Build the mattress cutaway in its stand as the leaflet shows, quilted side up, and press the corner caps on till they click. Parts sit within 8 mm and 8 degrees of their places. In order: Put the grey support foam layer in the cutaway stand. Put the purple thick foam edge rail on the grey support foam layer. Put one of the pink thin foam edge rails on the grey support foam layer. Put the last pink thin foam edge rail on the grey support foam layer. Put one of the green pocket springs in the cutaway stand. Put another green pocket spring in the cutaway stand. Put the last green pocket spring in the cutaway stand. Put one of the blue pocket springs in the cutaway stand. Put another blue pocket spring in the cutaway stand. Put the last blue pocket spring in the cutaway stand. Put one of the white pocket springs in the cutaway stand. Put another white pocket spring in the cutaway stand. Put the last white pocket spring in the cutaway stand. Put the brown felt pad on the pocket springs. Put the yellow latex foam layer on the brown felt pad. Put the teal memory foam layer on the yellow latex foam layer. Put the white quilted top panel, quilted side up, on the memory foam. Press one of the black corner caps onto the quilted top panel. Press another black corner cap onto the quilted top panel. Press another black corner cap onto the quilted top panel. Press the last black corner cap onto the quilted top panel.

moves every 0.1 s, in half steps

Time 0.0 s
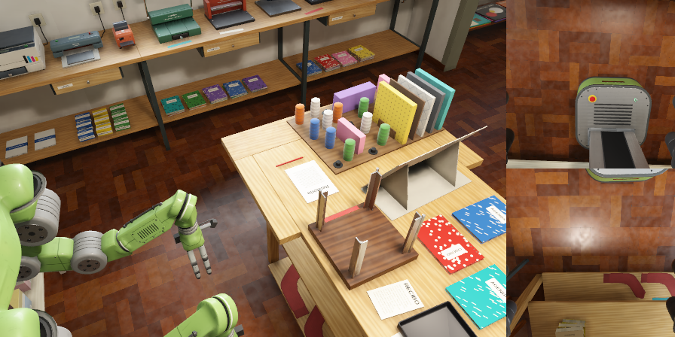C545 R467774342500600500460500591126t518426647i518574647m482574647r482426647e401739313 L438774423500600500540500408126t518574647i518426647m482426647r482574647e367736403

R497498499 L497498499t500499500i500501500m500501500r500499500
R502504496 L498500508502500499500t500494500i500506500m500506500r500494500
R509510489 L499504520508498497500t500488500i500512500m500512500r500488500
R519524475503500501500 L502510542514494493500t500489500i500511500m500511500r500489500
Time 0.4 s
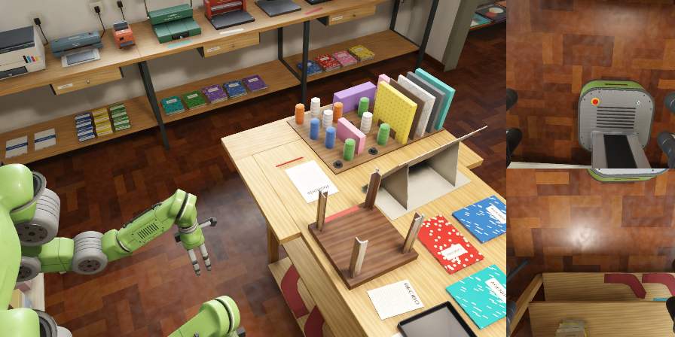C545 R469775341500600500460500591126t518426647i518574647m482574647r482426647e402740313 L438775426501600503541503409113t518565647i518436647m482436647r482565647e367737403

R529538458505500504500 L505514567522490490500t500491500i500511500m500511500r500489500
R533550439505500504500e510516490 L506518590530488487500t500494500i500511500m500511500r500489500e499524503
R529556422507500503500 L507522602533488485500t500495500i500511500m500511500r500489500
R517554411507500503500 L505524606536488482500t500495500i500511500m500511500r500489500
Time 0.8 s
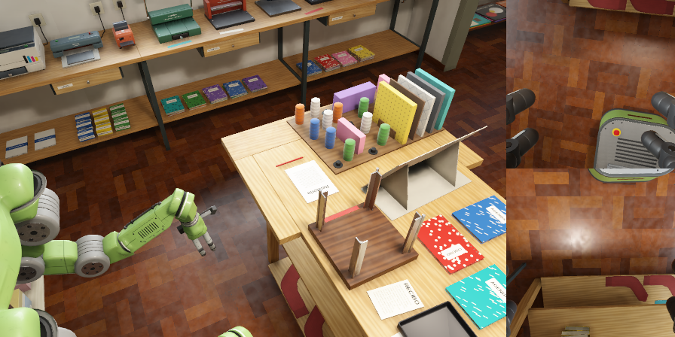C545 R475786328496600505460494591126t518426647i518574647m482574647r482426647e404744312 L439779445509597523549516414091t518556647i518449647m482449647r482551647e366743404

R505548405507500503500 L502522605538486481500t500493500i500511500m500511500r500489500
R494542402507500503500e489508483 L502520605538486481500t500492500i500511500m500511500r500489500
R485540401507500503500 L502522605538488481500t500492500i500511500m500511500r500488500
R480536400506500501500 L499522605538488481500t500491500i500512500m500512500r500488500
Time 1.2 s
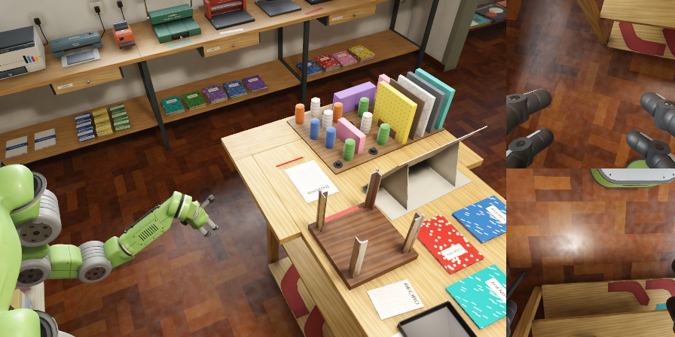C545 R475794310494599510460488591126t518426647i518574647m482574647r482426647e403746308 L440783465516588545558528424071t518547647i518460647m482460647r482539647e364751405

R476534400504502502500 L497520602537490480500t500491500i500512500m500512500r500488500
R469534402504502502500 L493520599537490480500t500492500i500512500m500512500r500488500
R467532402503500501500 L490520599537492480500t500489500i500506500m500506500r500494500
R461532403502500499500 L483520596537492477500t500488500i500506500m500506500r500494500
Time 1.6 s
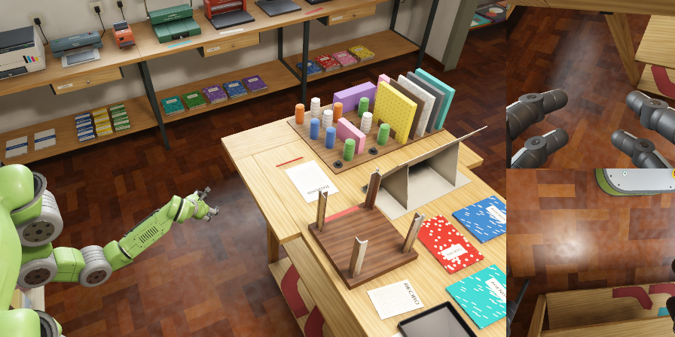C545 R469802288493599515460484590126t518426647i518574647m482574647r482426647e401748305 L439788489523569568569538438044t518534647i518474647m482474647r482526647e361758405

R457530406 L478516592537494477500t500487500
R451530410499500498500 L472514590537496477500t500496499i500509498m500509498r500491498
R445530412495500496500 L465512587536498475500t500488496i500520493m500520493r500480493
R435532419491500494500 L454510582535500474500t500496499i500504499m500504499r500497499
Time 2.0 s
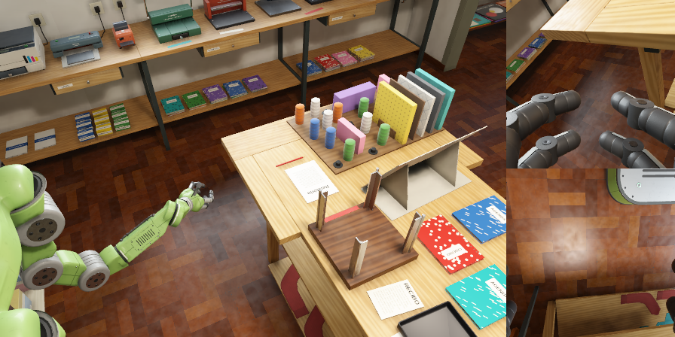C545 R459809269496599514460485591126t518426647i518574647m482574647r482426647e398749304 L434790508530546583577540450016t518520645i518488643m482488643r482512643e358763405

R425532430485500493500 L444506577535504474500t500500501i500493502m500493502r500507502
R416530441480500492500 L433498572532508473500
R411528447476500490500 L423492567530512472500t500502501
R427522460480500492500 L430492553523510480500
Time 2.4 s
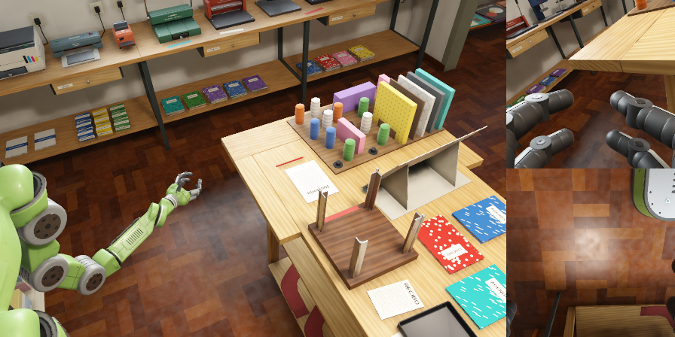C545 R442815257503600502460499592126t518426647i518574647m482574647r482426647e389752310 L420789522542521588581535453029t518523647i518478646m482478646r482522646e354766403

R455514477485500496500 L449492532514506488500
R478508489 L469490519507504493500r500501500
R485506493494500499500 L474490515505502494500
R484504491494500499500 L475488510504504495500
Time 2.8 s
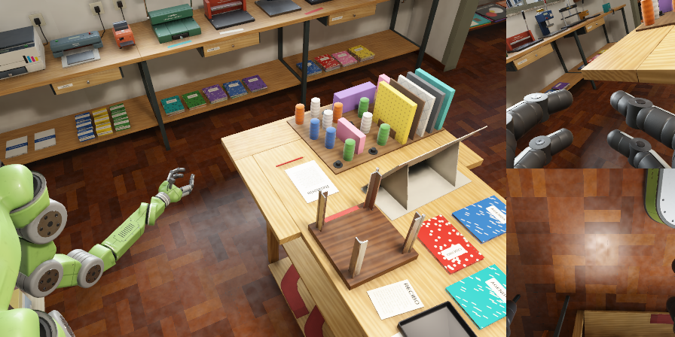C545 R437817254505600496460505591126t518426647i518574647m482574647r482426647e385753315 L414787527544514589582534454029t518523647i518478647m482478647r482523647e354759404

R483504492494500499500 L473488506504506495500
R483504492494500499500 L475488505502506496500
R483506492496500498500 L477492509502504496500
R484506494496500498500e497502507 L479490512504504495500e504462524
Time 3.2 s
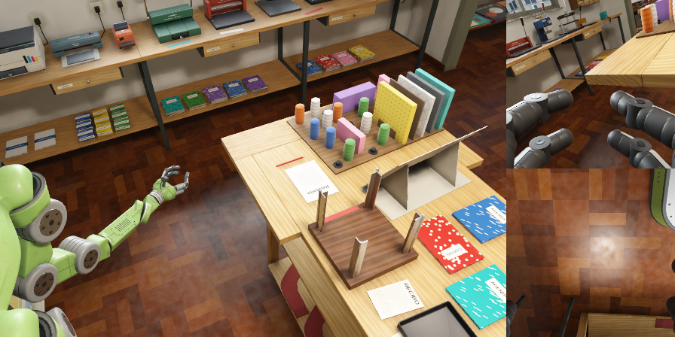C545 R434818252506600493460509591126t518426647i518574647m482574647r482426647e384753317 L409785528548511587581532451030t518523647i518478647m482478647r482523647e355746408

R483504492494500499500e497504507 L473490514504506495500e501466523
R479506490493500497500 L444472521503510491500
R477508491492500496500 L416462526501516487500e483482521
R484504494 L400450527500522486500e479490522
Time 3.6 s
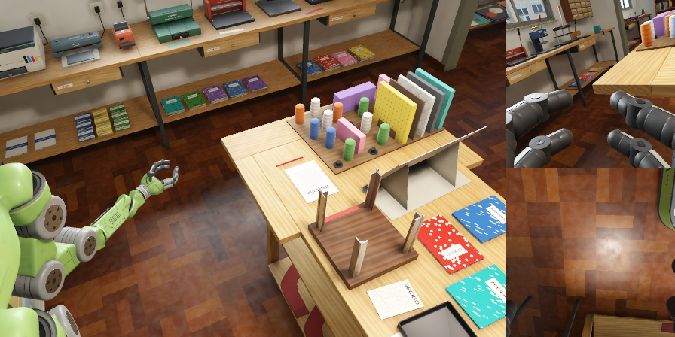C545 R430819250508599489460514591126t518426647i518574647m482574647r482426647e382754321 L397779532556506582578527444030t518523647i518477647m482477647r482523647e353739413

Re498494504 L396448525497524488500e474502525
L395442521493524490500e472500529
Re500496500 L398442517492522491500e469504533
R500500500e500498500 L398442514490522492500e465500541
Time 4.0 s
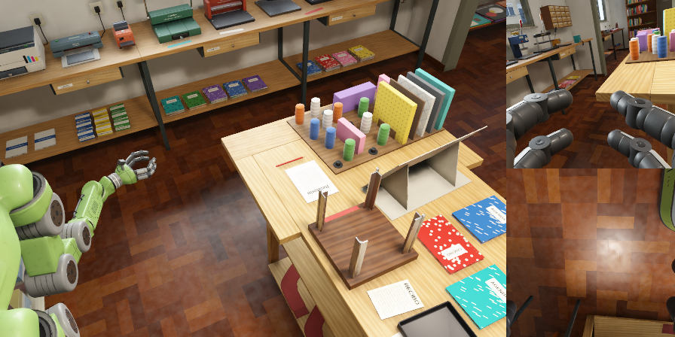C545 R430819250508599488460514591126t518426647i518574647m482574647r482426647e382754322 L376768536569505572570519431030t518523647i518477647m482477647r482523647e348739418

L400436513491522494500
L399434511489522495500
L399432511488522493500
L400432510487522495500
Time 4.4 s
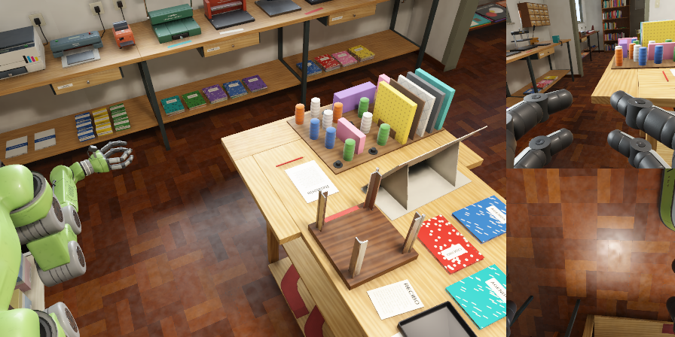C545 R430819250508599488460514591126t518426647i518574647m482574647r482426647e382753321 L356756537580507560559510420030t518523647i518477647m482477647r482523647e338735430

L404430508488522496500
L410434506488520496500
L419442505488518496500
L441456502492514498500
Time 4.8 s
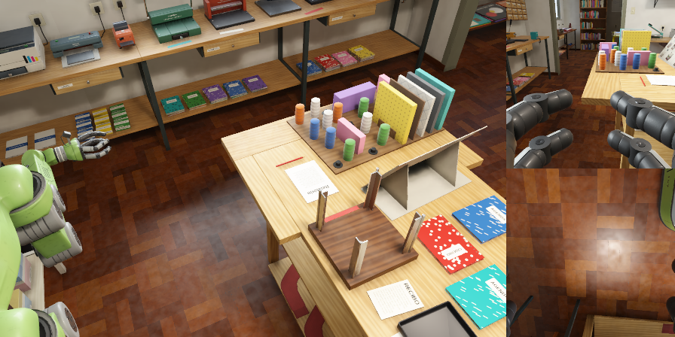C545 R429819250508599488460514591126t518426647i518574647m482574647r482426647e382753321 L340745538587509548549502413030t518523647i518477647m482477647r482523647e324726443

L463470499496510501500
L484484499
hold
hold
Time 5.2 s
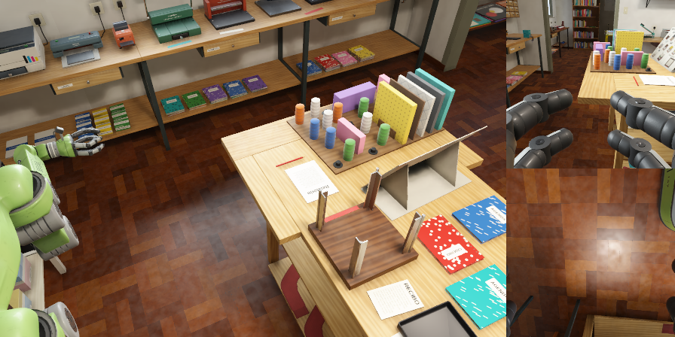C545 R429819250508599488460514591126t518426647i518574647m482574647r482426647e382753321 L334741538589511544545500410030t518523647i518477647m482477647r482523647e320722447

hold
hold
R501502497 L501498497
hold
L502498496
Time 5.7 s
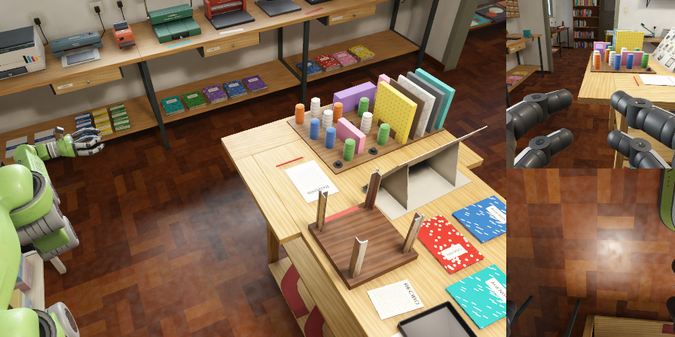C545 R429819250508599488460514591126t518426647i518574647m482574647r482426647e382754321 L335741538589511544545500411030t518523647i518477647m482477647r482523647e320722447

hold
R501500497
hold
B502502500
B508509500
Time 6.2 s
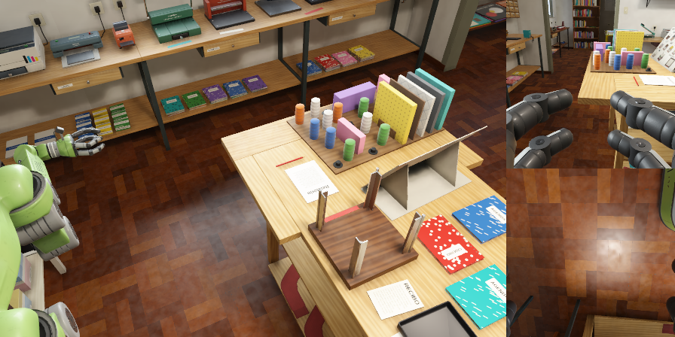C545 R430819250508599489460514591126t518426647i518574647m482574647r482426647e382754322 L335741539589510544545500411030t518523647i518477647m482477647r482523647e320722447

B518520500
B527531500
B534539500
L506510515497500499500 B539545500
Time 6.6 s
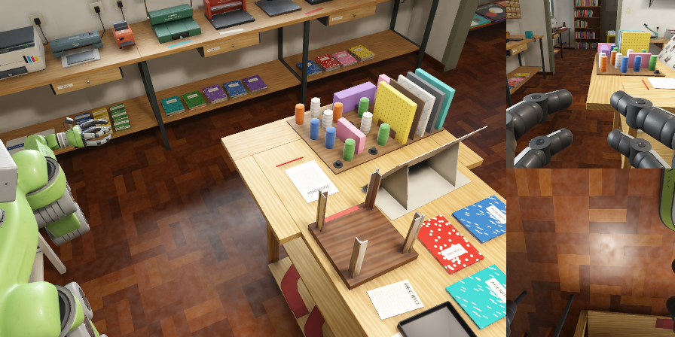C545 R435819267508599489460514591126t518426647i518574647m482574647r482426647e387754336 L340741555589510545545500411030t518523647i518477647m482477647r482523647e325722461

B543548500
B543549500
B541546500
B537542500
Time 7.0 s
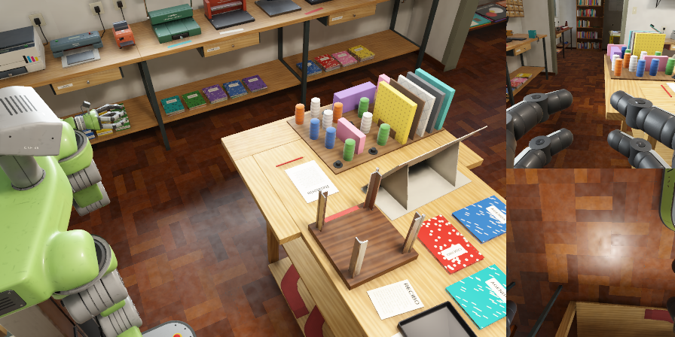C545 R443819293508599488460514591126t518426647i518574647m482574647r482426647e395754361 L348742581589511544545499411030t518523647i518477647m482477647r482523647e333722486

B531535500
B523526499
B514515499
hold
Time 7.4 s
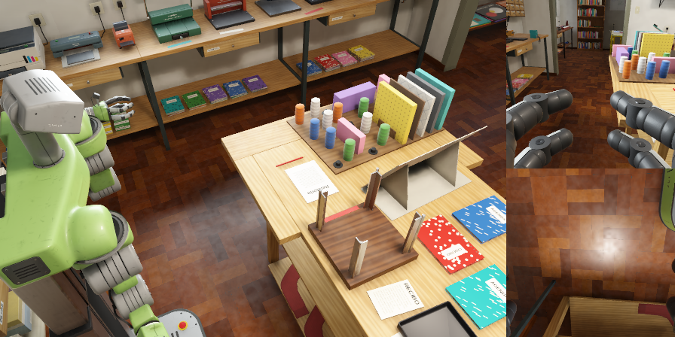C545 R447819305508599488460514591126t518426647i518574647m482574647r482426647e400754375 L353742594589511544545499410030t518523647i518477647m482477647r482523647e338722500

B500503499
B499505496
B500508493
B500512491
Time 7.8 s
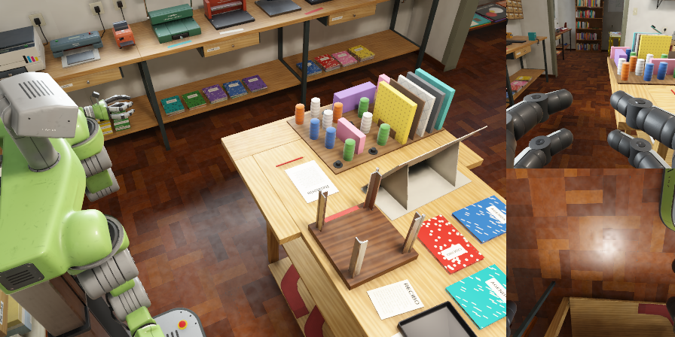C545 R444819304508599489461514591126t518426647i518574647m482574647r482426647e399754377 L354740594590510543543500410030t518523647i518477647m482477647r482523647e338722503

B501516489
B501519486
B501521483
B501524481
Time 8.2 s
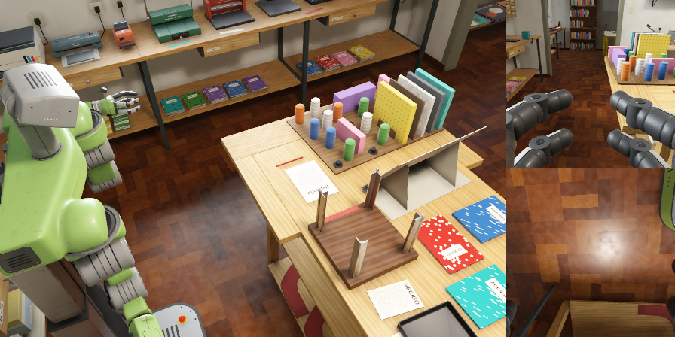C545 R438819310507599488465514593126t518426647i518574647m482574647r482426647e395754382 L359741603591510539540500408030t518523647i518477647m482477647r482523647e339722511

B501527479
B501530477
B501534474
B502537472
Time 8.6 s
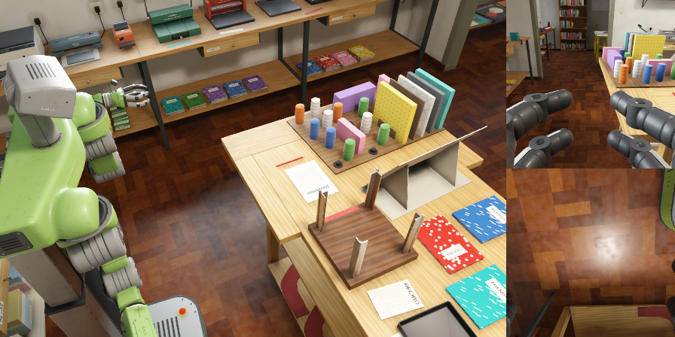C545 R426819317506599488472514595126t518426647i518574647m482574647r482426647e389754392 L369741615594510533533500406030t518523647i518477647m482477647r482523647e342722524

B502539469
B503541468
B503544466
B503547464
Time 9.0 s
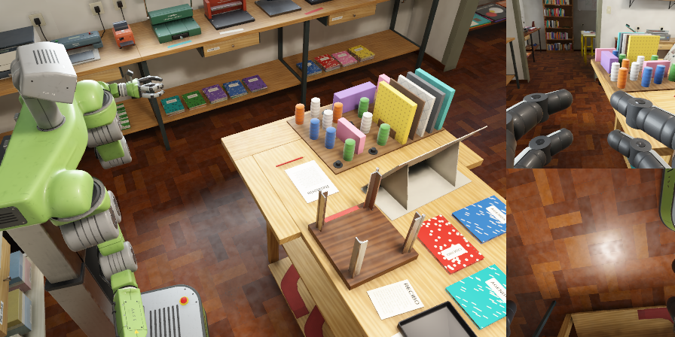C545 R413819329505599487481514597126t518426647i518574647m482574647r482426647e383754406 L383741631597510524524500403030t518523647i518477647m482477647r482523647e348722542

B502549462
B503551460
B503553458
B504555457
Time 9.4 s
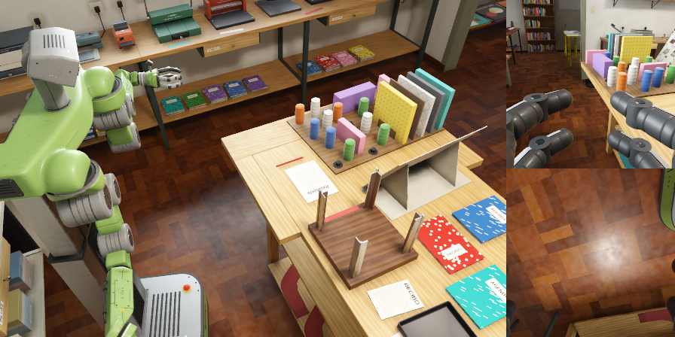C545 R397819344504599486492514599126t518426647i518574647m482574647r482426647e377754425 L403741648599510513513500401030t518523647i518477647m482477647r482523647e357722563

B504557456
B504559455
B504561453
B504562452
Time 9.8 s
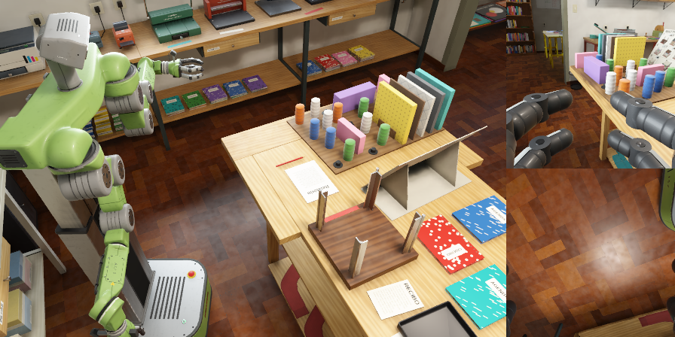C545 R382819364502599486505514599126t518426647i518574647m482574647r482426647e372754446 L427741664599510500500500400030t518523647i518477647m482477647r482523647e371722586

B504563451
B504564450
B505565449
B505566449
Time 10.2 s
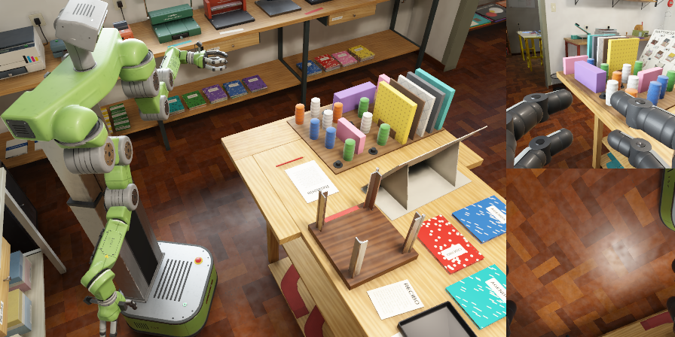C545 R368819388500599486519514597126t518426647i518574647m482574647r482426647e371754471 L456741679598510485485500401030t518523647i518477647m482477647r482523647e389722609

B505567448
B505568448
B505568447
B505568447
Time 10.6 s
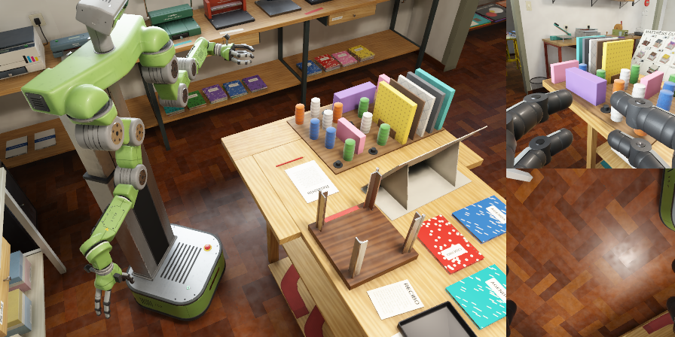C545 R358819415498599486534514593126t518426647i518574647m482574647r482426647e373754496 L489741689595510471471500404030t518523647i518477647m482477647r482523647e412722630

B505567447
B505567448
B505568447
B505568448
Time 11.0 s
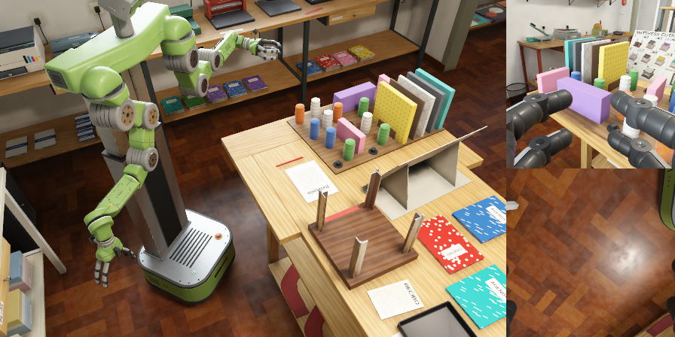C545 R352819443496599487548514587126t518426647i518574647m482574647r482426647e379754521 L522741694590510457456500410030t518523647i518477647m482477647r482523647e438722648

B505567448
B504566449
B504565449
B504564450
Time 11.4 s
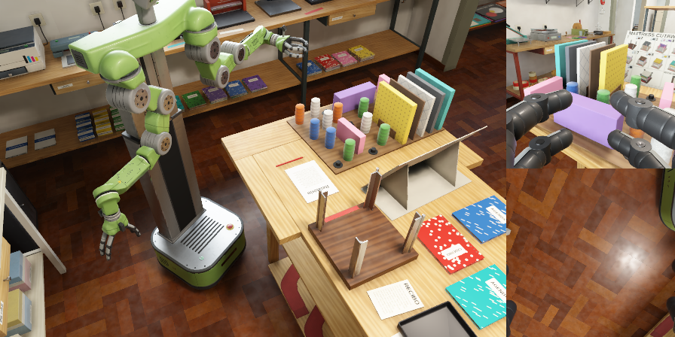C545 R350819472494599487560514579126t518426647i518574647m482574647r482426647e388754545 L556741695582510444444500417030t518523647i518477647m482477647r482523647e465722661

B505562451
B505561453
B504560454
B503559455
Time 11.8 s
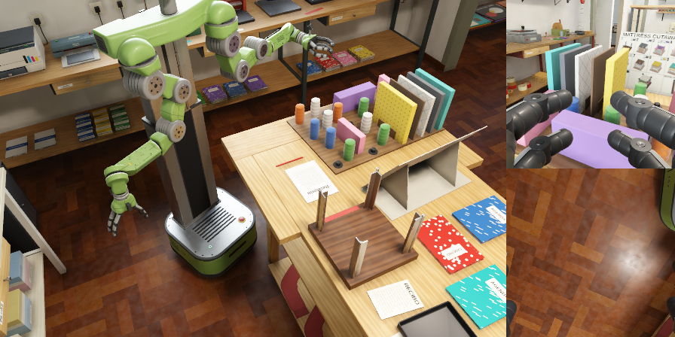C545 R352819494492599488569514571126t518426647i518574647m482574647r482426647e400754565 L582741691575510435434500425030t518523647i518477647m482477647r482523647e492722670

B503557456
B504555457
B504553459
B503551460
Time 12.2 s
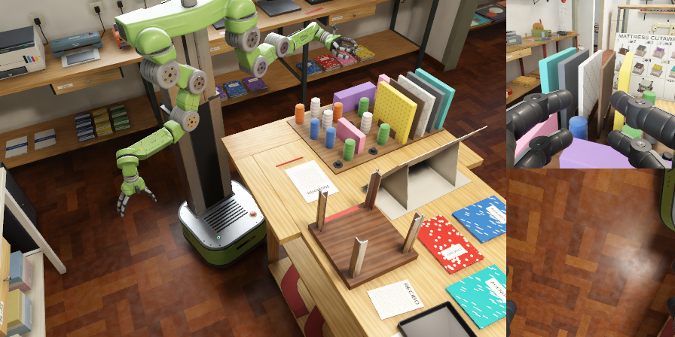C545 R357819520491599489578514561126t518426647i518574647m482574647r482426647e412754581 L613741684565510425425500434030t518523647i518477647m482477647r482523647e517722674

B503548462
B503546464
B503544466
B502541468
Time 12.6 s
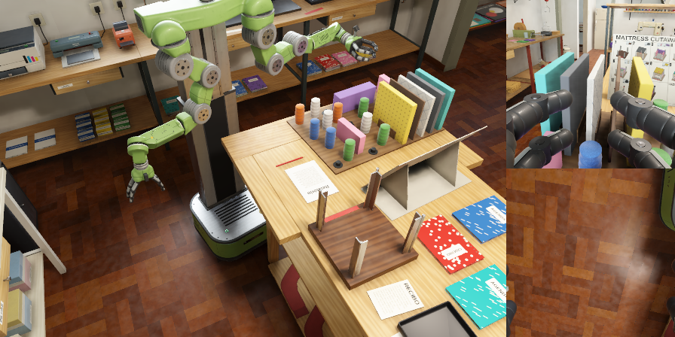C545 R363819539490599490584514553126t518426647i518574647m482574647r482426647e425754594 L634741675557510419418500443030t518523647i518477647m482477647r482523647e538722675

B502538470
B501536473
B501533475
B501530477
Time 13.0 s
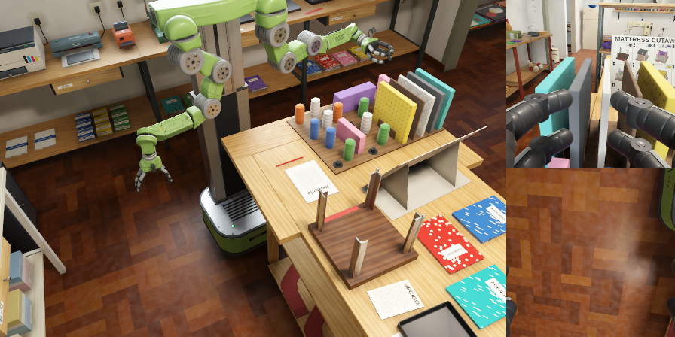C545 R369819552489599491588514546126t518426647i518574647m482574647r482426647e435754603 L650741667551510414414500449030t518523647i518477647m482477647r482523647e555722675

B502527479
B501524481
B501521484
B500518486
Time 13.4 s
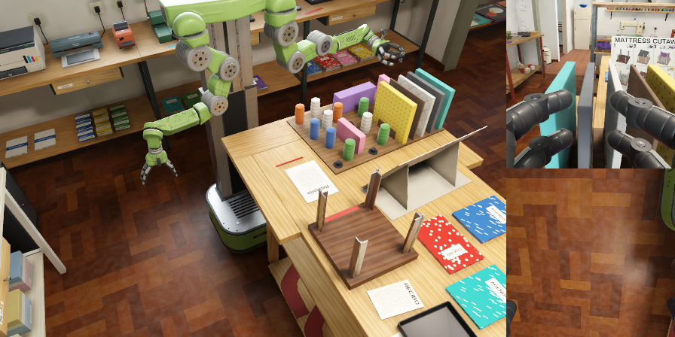C545 R373819561488599492590514542126t518426647i518574647m482574647r482426647e443754609 L660741661546510412411500454030t518523647i518477647m482477647r482523647e566722674

B501514489
B500511491
B500508494
B500505496
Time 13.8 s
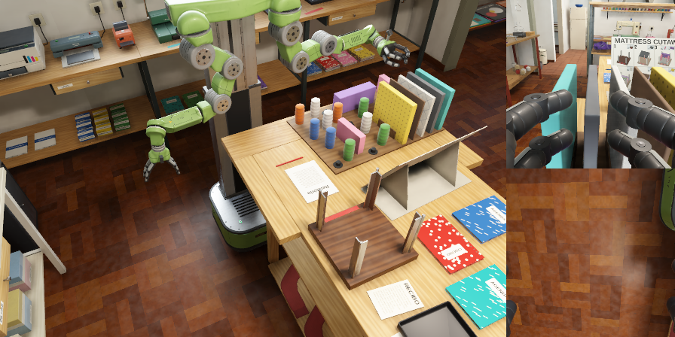C545 R375819565488599492591514540126t518426647i518574647m482574647r482426647e446754612 L664741658544510411410500456030t518523647i518477647m482477647r482523647e572722673

hold
hold
hold
hold
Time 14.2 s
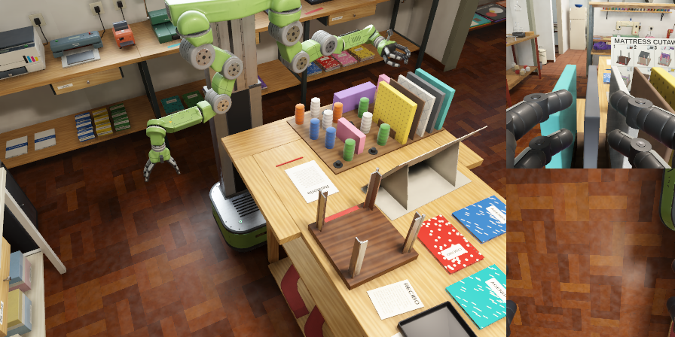C545 R375819565488599492591514539126t518426647i518574647m482574647r482426647e447754612 L664741658544510411410500456030t518523647i518477647m482477647r482523647e572722673

hold
L500510500t500499500i500501500m500501500r500499500
Re500498500 L499526498497500499500e503522501
L496550498495502496500
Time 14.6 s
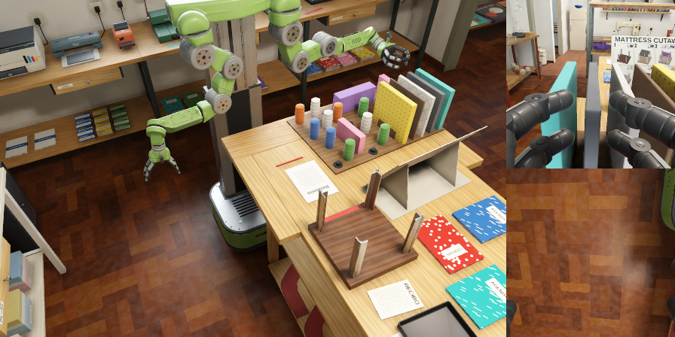C545 R375819565488599492591514539126t518426647i518574647m482574647r482426647e447753612 L664745658544509411410499456028t518522647i518478647m482478647r482522646e573723673

L496572498492502496500
L494582499492500496500
L494580502492500496500
L492560506492500496500
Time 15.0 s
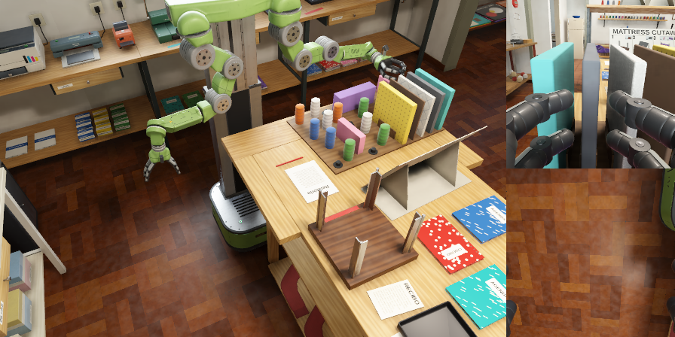C545 R376819565488599492591514539126t518426647i518574647m482574647r482426647e447753612 L664761658543502410410500457028t518522647i518478646m482478647r482522646e576730676

L493536507493500497500
L493516505
hold
Le480544489
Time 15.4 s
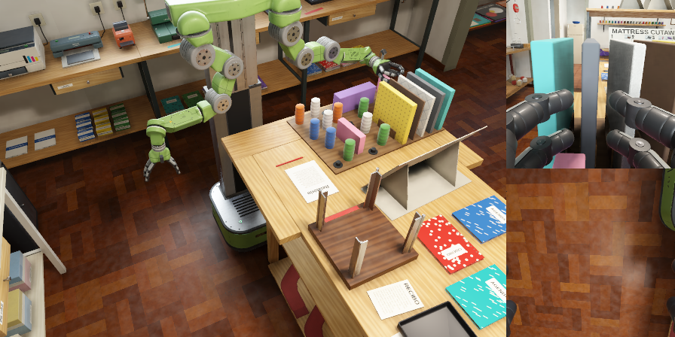C545 R375819565488599492591514539126t518426647i518574647m482574647r482426647e447753612 L663764659543500410410500457028t518522647i518478646m482478647r482522646e577732677

hold
L501498497
L503498491
L507498478e495514486
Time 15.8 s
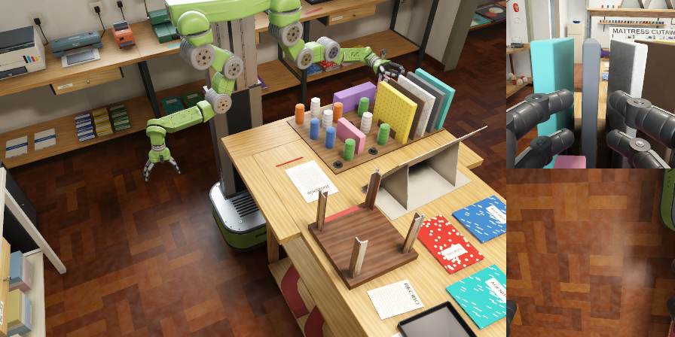C545 R376819565488599492591514539126t518426647i518574647m482574647r482426647e447753612 L664764658543500410410500457028t518522647i518478646m482478647r482522646e577732677

L515498461
L522496446
L523496448
L517498457500498500500
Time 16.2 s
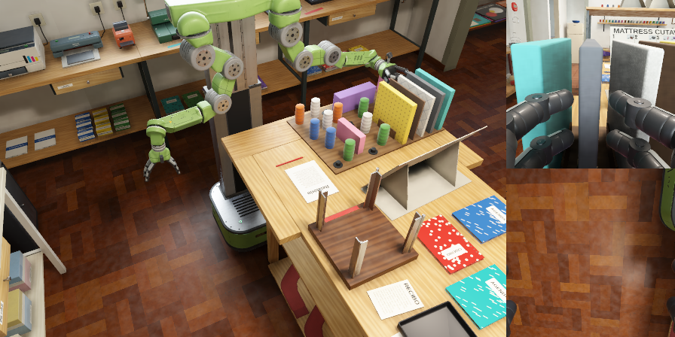C545 R375819565488599492591514539126t518426647i518574647m482574647r482426647e447754612 L668764648543500410410500457028t518522647i518478646m482478647r482522646e578735672

L511498470
L506498481
L503498491
hold
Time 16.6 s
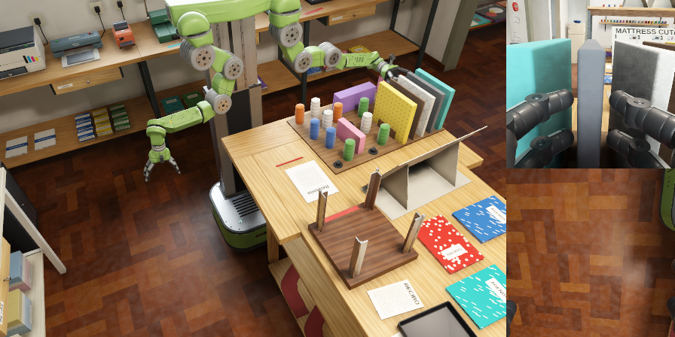C545 R376819565488599492591514539126t518426647i518574647m482574647r482426647e447754612 L670764645544500410410499456028t518522647i518478647m482478647r482522646e578735669

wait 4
L496498501
hold
hold
hold
Lt500494500i500505500m500505500r500495500
Lt500490500i500510500m500510500r500490500
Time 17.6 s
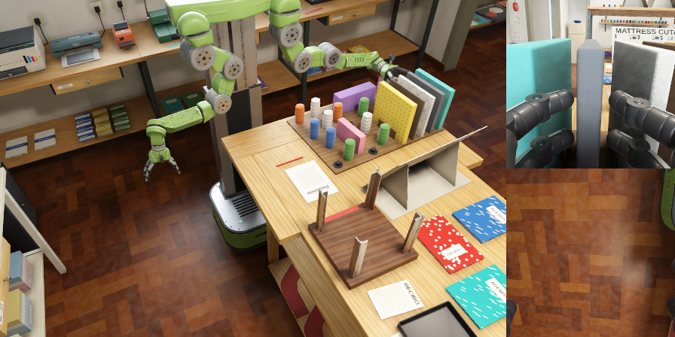C545 R375819565488599492591514539126t518426647i518574647m482574647r482426647e447754612 L669764645544500410410499456025t518521647i518479647m482479647r482521647e578735669

Lt500497499i500505499m500505499r500495499
Lt500499500i500501500m500501500r500499500
Lt500496498i500504498m500504498r500496498
Lt500492498i500509497m500509497r500491497
Lt500492497i500511496m500511496r500490496
Lr500491497
